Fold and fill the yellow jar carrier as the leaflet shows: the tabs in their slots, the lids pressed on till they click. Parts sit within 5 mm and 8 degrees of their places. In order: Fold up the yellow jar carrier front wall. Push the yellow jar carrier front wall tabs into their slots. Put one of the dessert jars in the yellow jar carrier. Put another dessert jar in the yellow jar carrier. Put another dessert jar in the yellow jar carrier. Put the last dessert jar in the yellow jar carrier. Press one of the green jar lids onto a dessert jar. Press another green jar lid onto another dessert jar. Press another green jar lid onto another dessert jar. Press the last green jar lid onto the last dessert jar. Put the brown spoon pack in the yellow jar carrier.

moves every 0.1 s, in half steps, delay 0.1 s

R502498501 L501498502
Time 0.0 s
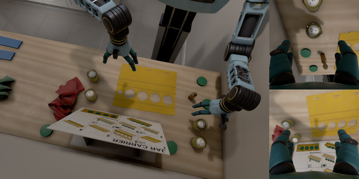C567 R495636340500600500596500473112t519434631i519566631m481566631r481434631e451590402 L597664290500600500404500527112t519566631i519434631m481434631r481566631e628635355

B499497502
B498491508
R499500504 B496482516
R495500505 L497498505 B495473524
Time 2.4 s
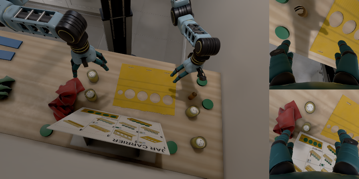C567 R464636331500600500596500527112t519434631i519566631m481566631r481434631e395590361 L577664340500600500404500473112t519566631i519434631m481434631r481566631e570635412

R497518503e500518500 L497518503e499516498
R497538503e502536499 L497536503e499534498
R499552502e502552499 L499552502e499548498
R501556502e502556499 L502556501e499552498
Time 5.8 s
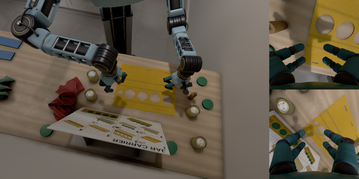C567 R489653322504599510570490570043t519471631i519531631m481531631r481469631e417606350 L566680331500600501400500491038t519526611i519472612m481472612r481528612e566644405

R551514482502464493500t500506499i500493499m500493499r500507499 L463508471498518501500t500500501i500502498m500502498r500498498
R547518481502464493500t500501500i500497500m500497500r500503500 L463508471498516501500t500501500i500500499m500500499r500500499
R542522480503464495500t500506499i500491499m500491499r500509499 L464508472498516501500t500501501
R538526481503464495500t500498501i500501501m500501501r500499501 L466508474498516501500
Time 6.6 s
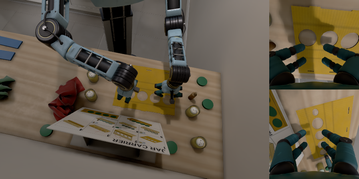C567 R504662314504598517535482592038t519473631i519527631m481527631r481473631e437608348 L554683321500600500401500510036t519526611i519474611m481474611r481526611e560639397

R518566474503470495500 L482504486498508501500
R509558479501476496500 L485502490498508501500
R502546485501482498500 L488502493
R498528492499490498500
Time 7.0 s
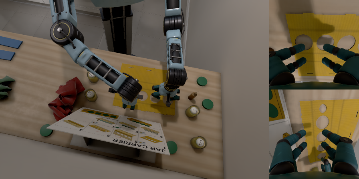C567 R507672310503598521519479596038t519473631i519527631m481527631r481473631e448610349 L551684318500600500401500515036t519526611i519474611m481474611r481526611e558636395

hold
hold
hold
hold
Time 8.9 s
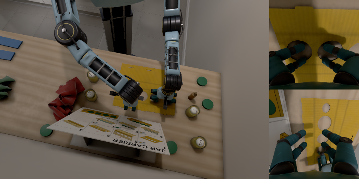C567 R508675310503598521515479597038t519473631i519527631m481527631r481473631e450611350 L551698319500600500401500516036t519526611i519474611m481474611r481526611e556637395

R499500502 Lt500501500
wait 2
Lt500497499i500504499m500504499r500496499
Lt500496499
hold
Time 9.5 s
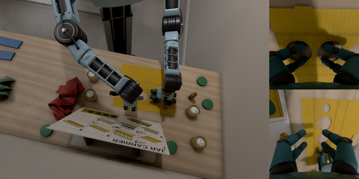C567 R508676310503598521515479597038t519473631i519527631m481527631r481473631e451611350 L551698319500600500401500516033t519525610i519475610m481475610r481525610e556638396

Lt500494500i500506500m500505500r500495500
Lt500495500i500505500m500505500r500495500
Lt500495500i500505500m500505500r500495500
Lt500497500i500501500r500499500
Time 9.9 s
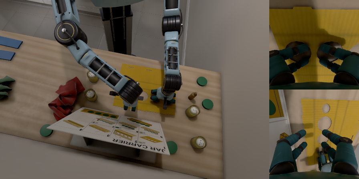C567 R508676310503598521515479597038t519473631i519527631m481527631r481473631e451611350 L551698319500600500401500516022t519519610i519480610m481480610r481520610e556638396

Lt500498498i500503498m500503498r500497498
Lt500497497i500505496m500505496r500495496
Lm500505497r500495497
L501496502498500501500i500505497
L499486502494500502500
L499470504484500502500
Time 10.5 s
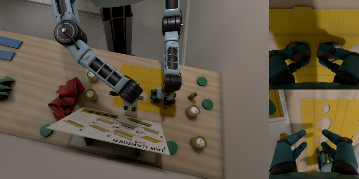C567 R508676310503598521515479597038t519473631i519527631m481527631r481473631e451611350 L551698319500600499401500516022t519519609i519480609m481480609r481520609e556638396

L500456506476500504500
L503446510468500504500e527542553
L502442514466500505500
L502448514470500504500
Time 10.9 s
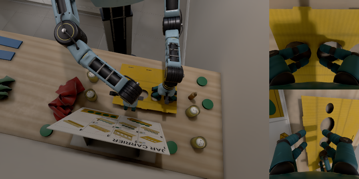C567 R508676310503598521515479597038t519473631i519527631m481527631r481473631e450611350 L551691319498599485401500516022t519519609i519480609m481480609r481520609e559644402

L501458512476500504500
R500502508 L501472510485500504500
R501506520
R502510531 L499494502496500501500
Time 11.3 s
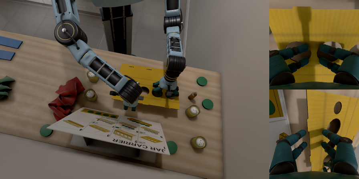C567 R508676310503598521515479597038t519473631i519527631m481527631r481473631e450611350 L551684320496596472401500516022t519519609i519481609m481480609r481520609e562649410

R504512536 L501498502
R502510531
R501506520
hold
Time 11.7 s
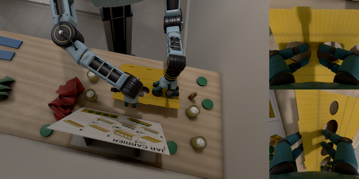C567 R509678315503598520515479597038t519473631i519527631m481527631r481472632e447613350 L551684321496596471401500516022t519519609i519481609m481480609r481520609e562649411

hold
R499500504
Rr500502500
R499500504498500501500i500493500m500493500 Lt500498499i500504498m500504498r500497498
R499506502492500500500i500487500m500487500r500501500 L498496501t500499499i500501499m500501499r500499499
R499512502482500503500i500490500m500487500 Lt500501500i500499500m500499500r500501500
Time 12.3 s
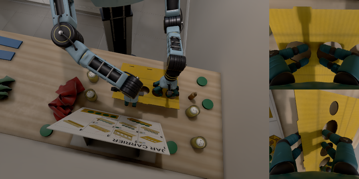C567 R509678316503598521515479597038t519472631i519526632m481526632r481472632e446614350 L551684321495596471401500517022t519519609i519481609m481480609r481520609e562649411

R499516502474500505500t500510498i500490496m500488496r500515496 L499494502t500503500i500496500m500496500r500503500
R499520502471500506500t500520494i500483492m500476489r500530490 L499492504t500505500i500495501m500495501r500505501
R501520502468500504500t500526490i500473485m500469483r500539482 L501482510506504498500t500508503i500492503m500493503r500508503
R501522502466500505500t500519492i500470484m500470484r500531485 L501472518512510497500i500494503r500506503
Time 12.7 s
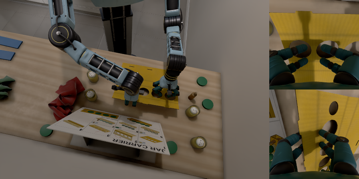C567 R509680315501600509516491598025t519478630i519520631m481520631r481478630e443614350 L551684320495596471401500516028t519522609i519478609m481477609r481522609e562649411

R500524500464500505500t500515494i500470484m500474487r500526487 L501476543519516495500
R498524501464500505500t500511496i500479490m500478489r500521489 L502490568525520493500
R498524501464500505500 L501506597529524494500
R499522502464500505500i500481490r500522488 L501516618533528493500
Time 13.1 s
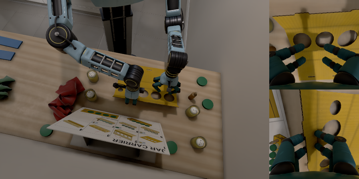C567 R509684315499600491516509598002t519490626i519508627m481508626r481490627e441615350 L552680326496598480403501523039t519528612i519472612m481472612r481528612e563649411

R501524502464500505500t500512495 L503522626535528493500
R501524502464500505500 L502524622535528491500e528516549
R498522501468500504500 L503520603529522492500e547502535
R498518501472500503500 L500516579524526496500e566486522
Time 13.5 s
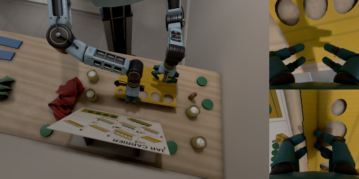C567 R509688314495596472515528595001t519490627i519508627m481508627r481491627e440617351 L552683346499600498408500538039t519528612i519472612m481472612r481528612e567652419

R498512501480500503500 L500508548516556500500e593460498
L498504525510596506500e610432479
L501502512507624511500e606420470
L502502508506636513500e580430472
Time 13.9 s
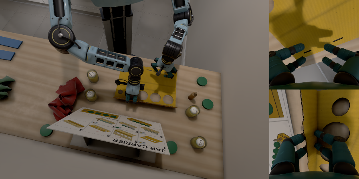C567 R509690314494592461515540591001t519490627i519508627m481508627r481491627e440618351 L552685356502600507423497564039t519528612i519472612m481472612r481528612e581647421

L503500505506638513500
L501500504504632514500
Ri500482491r500522487 L501498502503594510500
L499500502502550506500
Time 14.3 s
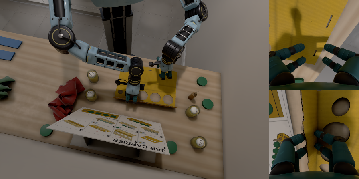C567 R509691314494592461515540591001t519490627i519507627m481508627r481491627e440618351 L552685357502600508492492599039t519528612i519472612m481472612r481528612e592637417

hold
hold
hold
hold
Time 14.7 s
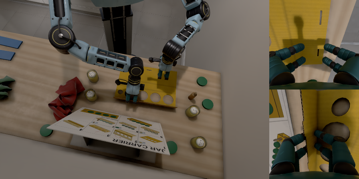C567 R509691314493592461515540590001t519490627i519507627m481507627r481491627e440618351 L552686357501600508514492599039t519528612i519472612m481472612r481528612e593636417

hold
hold
L498498501
hold
Rt500512494i500483492
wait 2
Lt500503503i500497503m500497503r500503503
Lt500519511i500481511m500481511r500519511
Lt500538512i500456511m500456511r500544511
Lt500552501i500447502m500447502r500553502
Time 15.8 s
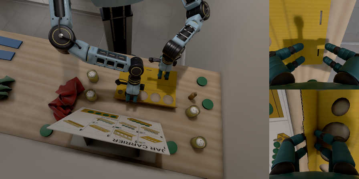C567 R509691314493592461515540590001t519490627i519507627m481507627r481491627e441618351 L552685357501600508514492599051t519534617i519467616m481467617r481533617e593636417

Lt500545491i500455493m500455493r500545493
Lm500474490r500526490
Lt500513492i500485491m500486491r500514491
hold
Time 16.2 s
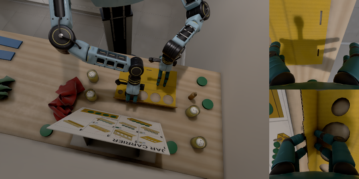C567 R509691314493592461515540590001t519490627i519507627m481507627r481491627e441618351 L552685357501600508514492599112t519590616i519413618m481412618r481588618e593636417

Ri500484492r500523486
R498500501500500500500t500519489i500475485m500471480r500531477 L498508501
R501502502502500499500t500520487i500473482m500469477r500533474 L498524501500502500500i500499499
R501504504506500498500t500520487i500472482 L498544501
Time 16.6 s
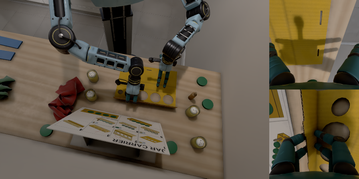C567 R509691314493592461515540591000t519491627i519507627m481507627r481491627e441618351 L552686357501600508514492599112t519595613i519406613m481406613r481593614e593636417

R501504504508500498500 L500560500500504500500
R500504506508500498500 L501562502
R500504508508500498500 L501556502
R501492510502500499500 L501540502
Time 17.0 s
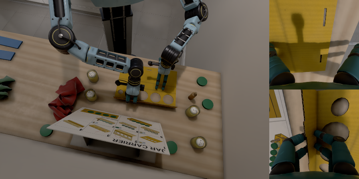C567 R509691315494593465515535592000t519491626i519507627m481506627r481492627e441618351 L552695357501600509516491598112t519595613i519406613m481406613r481593614e591638417

R502472514490500503500 L501532504
R506450523478498504500i500474484r500533474
R507432535471498506500
R510424551476500504500 Lm500502502
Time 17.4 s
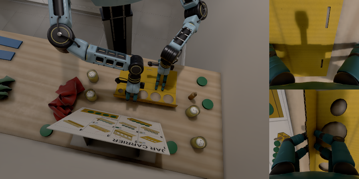C567 R509687316494592462515539591000t519492626i519506628m481505626r481492627e440617351 L552698357500600502516498599112t519595613i519404611m481404611r481593614e592639420

R512428569490500501500i500473482m500471478 Li500502502
R514440575500500500500 Lm500503503
R513458571506500500500 L500516500
R508478545512500499500t500516490i500473481m500470476r500530476 Li500503503m500504504r500502498
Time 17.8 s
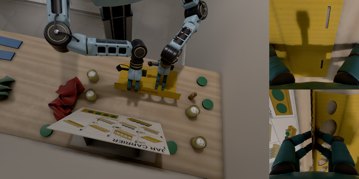C567 R510675326493588453514548587000t519494624i519506628m481506627r481493626e439614350 L552698357500600501516499599112t519595613i519404611m481403611r481593614e592639420

R503498503520500497500 Li500504504m500505504
R495514466530498496500t500515491i500472480m500469475r500529477 Lm500505505r500503498
R493526442536498495500 Li500505504m500506505r500502498
R491534436538500494500 L500512500i500505505
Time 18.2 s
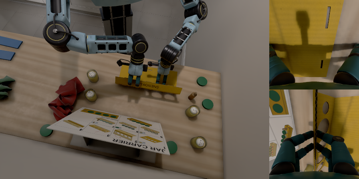C567 R511673329494592461515539591000t519494624i519507628m481506627r481494625e439613350 L552698357500600502516498599112t519595613i519403611m481404611r481594613e592639420

R492538440538500494500 L500504500i500506505m500506505r500499500
R494532454529500494500 L501494502
R497518472 L501480502m500505504
R497506482 L504472515
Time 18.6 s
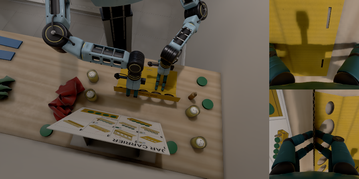C567 R510679320497598482516518597000t519494624i519507628m481506627r481494625e438615350 L552697356500600503516497599112t519595613i519406613m481406613r481591615e592639420

R496500478500500500500 L509470535508500498500
R495498472501500502500t500515492m500468474r500529478 L517480562498500501500i500499500m500499500
R494498469 L525500593490500501500i500497498m500497498
R495498474500500500500 L529520602488500501500i500497497m500496497
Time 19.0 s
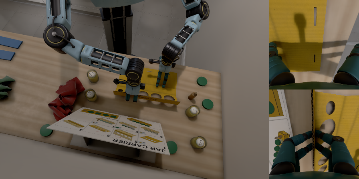C567 R509680316498599486516514598000t519494625i519507628m481506627r481494625e439615350 L554693360501600506516494599112t519595613i519409616m481409616r481590616e595638422

L526530590i500498498
R497500495 L519538561
L509546533
L504544514
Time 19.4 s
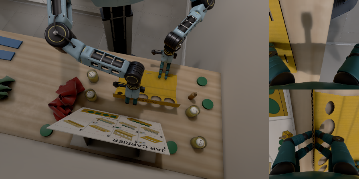C567 R509680313498599486516514598000t519494625i519507628m481506627r481494625e440614350 L558697375500600500516500599112t519595613i519406613m481406613r481590616e602635437

hold
Li500505505m500505505
L501520502i500507507m500507507
Li500508508m500508508
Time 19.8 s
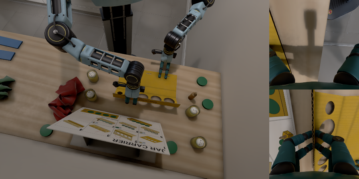C567 R509680313498599486516514598000t519494625i519507628m481506627r481494626e441614350 L559700377499600495516505599112t519595613i519400607m481400607r481590616e603634440

Li500509508m500509508
R498498501t500514492i500473481m500469475r500528480 Li500509508m500510508
R501484512494500502500t500512494i500476484m500472478r500525483 Li500510508m500510508
R504468530486500502500t500511495i500478486m500473480r500523485 Li500509507m500509507
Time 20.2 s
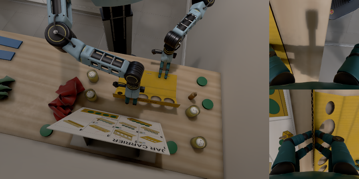C567 R509680313498599486516514598000t519494625i519507628m481506627r481494626e441614350 L558700376499600493516507598112t519595613i519403611m481403611r481590616e603634441

R507452550476500504500t500510495i500479487m500474481r500522486 L501522510518500497500
R512444567471500506500t500509496i500480488m500475482r500521487 Li500508506m500508506
R513444579464500505500i500481489m500476483
R515450585462500506500t500508496i500482489r500520487
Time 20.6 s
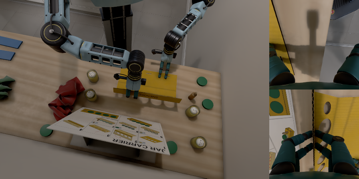C567 R510673319496597475515525596000t519493625i519507628m481506627r481493626e438612349 L558700375499600492516509598112t519595613i519405612m481405612r481590616e604634441

R516458591462498506500r500520488
R519466594464500505500t500508497m500477484e541486499 L503522510
R520476598466500505500e560476500
R521488602468500504500t500507497r500519489e571468502
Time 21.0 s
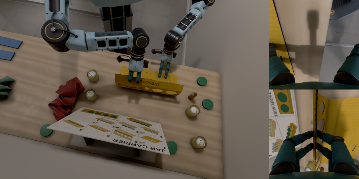C567 R512666333493589454514546587000t519494625i519507628m481506627r481494626e440610349 L558700376498600491516509598112t519595613i519406613m481405613r481590616e604633441

R521504600472498505500i500482490e585466508
R520516598476498504500e591468515
R520524598483500505500t500506498i500482489e595470522
R520526596488500503500e595474530
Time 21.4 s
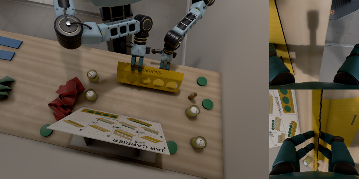C567 R514666349491579439513562578000t519494625i519507629m481507628r481494626e453605350 L558700376498600491516509598112t519595613i519407614m481406613r481590616e604633441

R516520589e581478530 Li500506505
R514512575t500505498i500481488m500475482r500518490e561488527 Li500505504
R510506551
Lm500506505
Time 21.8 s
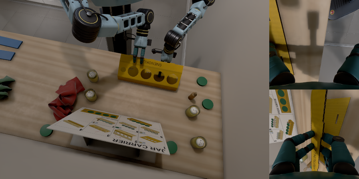C567 R517669363489575434512567574000t519495625i519508629m481507628r481494626e467602354 L558700376498600491516509598112t519595613i519407614m481406613r481590616e604633441

hold
Li500504503m500506504
R502498506
Rt500504499i500480488m500475481r500518490
R498494492506498498500 Li500503503m500505504
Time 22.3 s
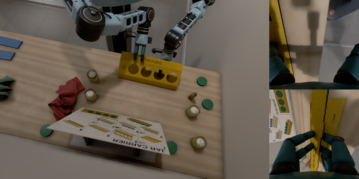C567 R517670366489575435512566574000t519495624i519508629m481507628r481494626e469602355 L558700376498600491517509598112t519595613i519407614m481407614r481590616e604633442

R492486471512500497500 Li500502502r500505496
R486478442518502497500
R479476414524504496500
R474478397526506495500 Lm500506505
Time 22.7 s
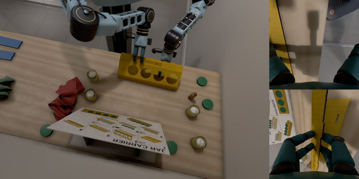C567 R516667361489579440514561578000t519495625i519508629m481507628r481494626e465600353 L558700377498600492517509598112t519595613i519405612m481405612r481594614e604633441

R473482391528506495500
R474488397526506495500 L502514499
R479494413522506496500t500504499r500517491 L502502499m500507506
R485498436515504496500 L502486499i500505505
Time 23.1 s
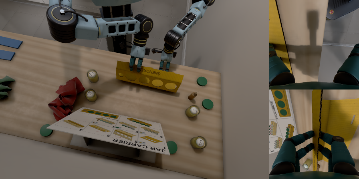C567 R512664345489587452519549585000t519494625i519507629m481507628r481494626e450596347 L558700377499600492517508598112t519595613i519405612m481405612r481594613e604633441

L502470499m500507506
L508466514514502496500
L516472537508510498500i500503502
L519484547506514498500i500498498m500497498
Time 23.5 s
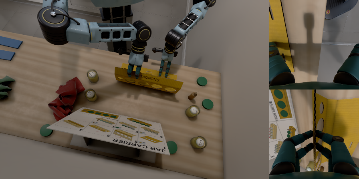C567 R511664338490590457521544587000t519493626i519506629m481506627r481493626e444595346 L559695377500600498518502598112t519595613i519409616m481411617r481594613e604633439

L514494536i500496497m500495496
R498500501t500507497i500483489 Lm500495496
Li500498498
hold
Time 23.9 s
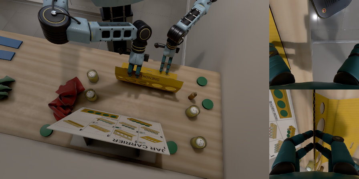C567 R511664338490590457521544587000t519493626i519506628m481506627r481493626e444595346 L562694383500600500523500597112t519595613i519406613m481406614r481594613e607629443

L496500501500500500500
hold
hold
R498502507t500503498i500491495m500487492r500510495 L500504506
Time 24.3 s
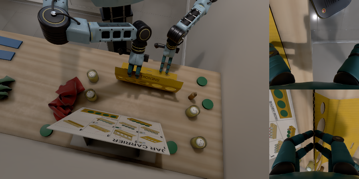C567 R511664338490590457521544587000t519493626i519506628m481506627r481493626e444595346 L562694383500600500523500597112t519594613i519405613m481406613r481594613e607629443

R498504509t500499500i500499500m500501500r500501500 L502510508
R499504511t500498500i500502500m500502500r500498500 L502522508
R501506510t500496501i500504500m500504500r500496500 L502532506
R501514504t500488503i500516501m500514502r500488502 L499538502
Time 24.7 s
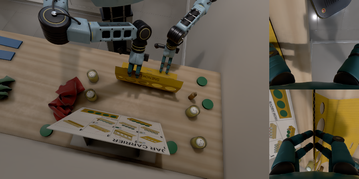C567 R511664339490590457521544587001t519490626i519508629m481508627r481490627e444595346 L562697384500600500523500597112t519595613i519405613m481406613r481594613e607629444

R499522498t500471504i500528502m500527503r500470503 L499538502
R500534500498500501500t500472503i500527502m500527503r500464502 L499532502i500502502
R502540508t500483502i500519501m500520502r500477502 Li500505504m500505504
R508530531496500501500t500494500r500493500 Li500507507m500507507
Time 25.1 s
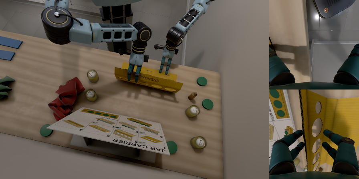C567 R511668340490589456520545587055t519463631i519534631m481533631r481461630e445597347 L562700384499600495523505597112t519595613i519401607m481400607r481594613e607629446

R513514555496498501500t500499500m500505500r500501501 Li500508507m500508507
R515506573494498502500
R517508580494500502500r500502500e551508513 Li500507505m500507505
R517520580494500502500i500501500r500502500e557516518
